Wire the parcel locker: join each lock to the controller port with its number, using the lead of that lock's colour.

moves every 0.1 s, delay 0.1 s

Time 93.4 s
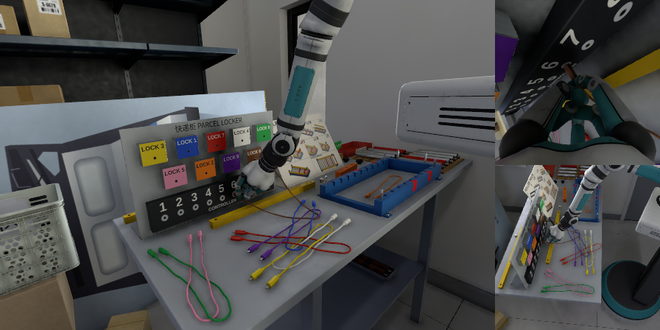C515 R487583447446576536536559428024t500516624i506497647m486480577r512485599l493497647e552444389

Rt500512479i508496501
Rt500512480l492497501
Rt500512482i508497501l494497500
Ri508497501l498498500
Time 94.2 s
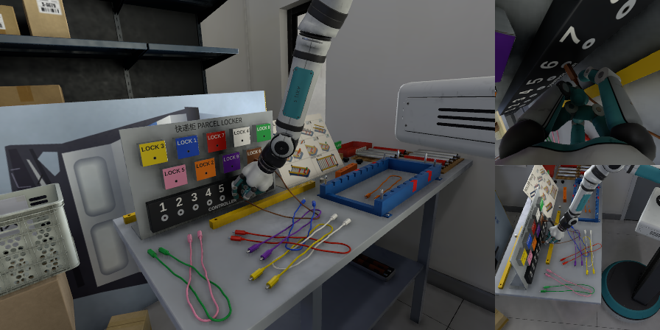C515 R487583446446576536536559428023t500516624i518493647m486480577r512485600l484494646e551445388

Rt500512480l500501500
Rt500511483
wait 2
R507487491t500512482
R512474483501499500500t500512481
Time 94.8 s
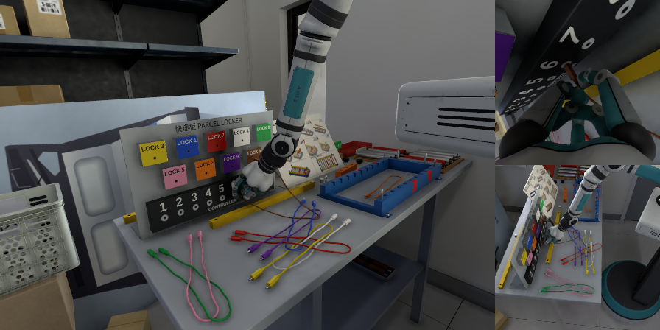C515 R487583446446576536536559428023t500516624i516494647m486480577r512485600l484495647e551445388

R513461479505494501500t500512479
R512455477509489502500t500512480
R510461476510487501500t500512483
R509475473510485500500
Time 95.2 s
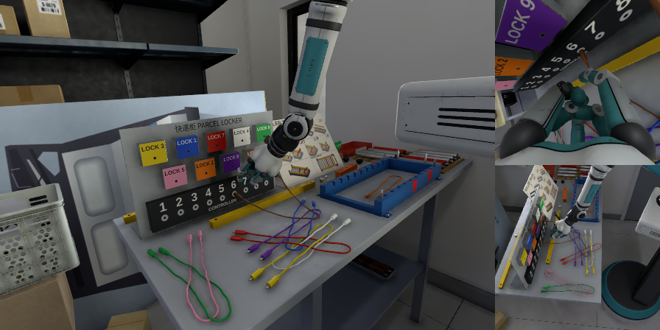C515 R492566437441572536542566438024t500516623i516495647m486480577r512485599l484495647e556430383

R509497466509483500500
R510516461508482499500
R511526457508481499500t500512481
R512527456508481499500t500512480
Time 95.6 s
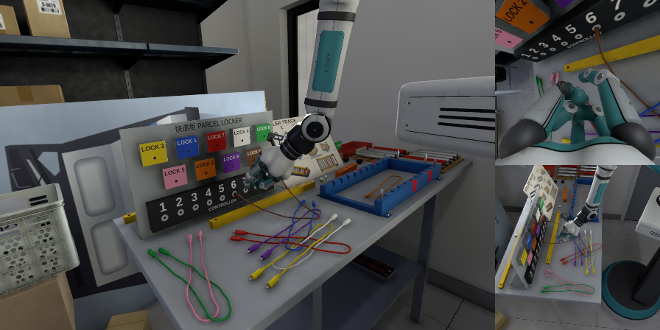C515 R497569419432567528558573464023t500516624i516495647m486480577r512485600l484495647e557427382

R509524462507485499500t500512480
R505522473504490500500t500511483
R500522486502493500500
R496522496502496500500
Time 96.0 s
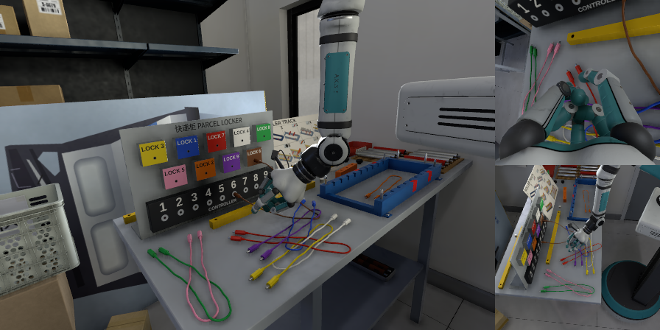C515 R500578407428566521563575480024t500516623i516495647m486480577r512485600l484495647e553434384

R497514499t500512482
Rt500512481
R501498499500500501500t500512479
Rt500512480
